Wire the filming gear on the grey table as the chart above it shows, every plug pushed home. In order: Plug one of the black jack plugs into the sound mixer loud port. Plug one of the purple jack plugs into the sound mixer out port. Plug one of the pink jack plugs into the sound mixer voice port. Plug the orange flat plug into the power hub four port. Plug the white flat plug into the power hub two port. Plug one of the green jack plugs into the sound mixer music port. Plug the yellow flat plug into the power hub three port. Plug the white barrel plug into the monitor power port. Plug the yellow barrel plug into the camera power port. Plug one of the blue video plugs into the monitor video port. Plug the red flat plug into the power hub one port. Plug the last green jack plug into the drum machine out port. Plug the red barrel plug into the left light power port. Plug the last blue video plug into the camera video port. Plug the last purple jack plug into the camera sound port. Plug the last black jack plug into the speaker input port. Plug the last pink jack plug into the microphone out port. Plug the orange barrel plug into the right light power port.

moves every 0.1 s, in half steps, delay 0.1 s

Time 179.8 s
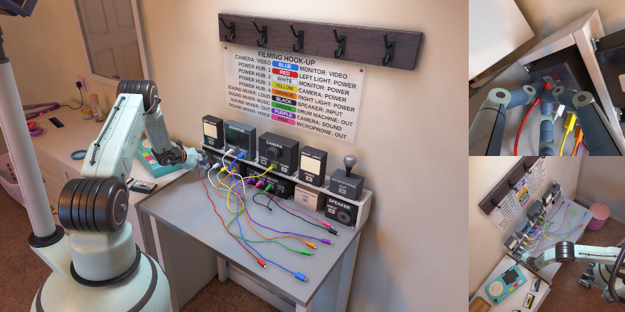C530 R460702582555556562583459463004t500485645i500500640m487507646e425593498

R502502501500500500500t500519489i494496496
hold
hold
hold
Ri495497497
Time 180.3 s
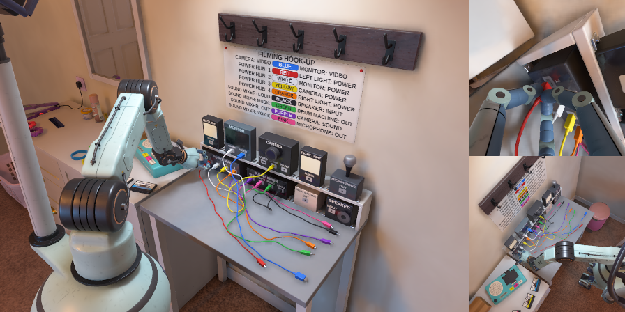C530 R460702583555556562583459463004t500485645i500499639m488507646e425593499

hold
Rt499517491i497499499m518480485
Rt499513493i502502502m514483489
R502500501t499514493m514483488
R505500504t499515492
R507498508t500516491i494497495m517483487
R508498509t500518490i491495493m519482485
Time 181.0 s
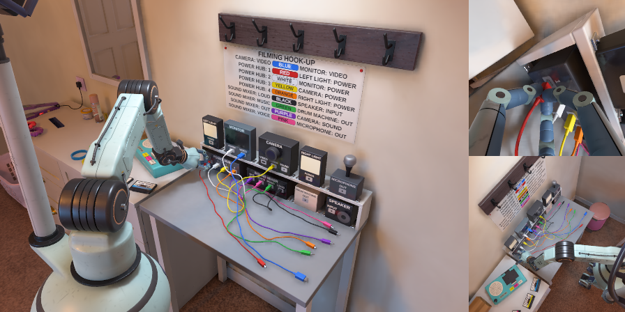C530 R460703583555556562583459463005t500485645i502501641m487507646e425593498

R510500510t499519489i493496494m520480483
Rt499520489i493496495m522479482
Rt499520489
Rt499519490m521480483
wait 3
Rt499520489i494497496m521480482
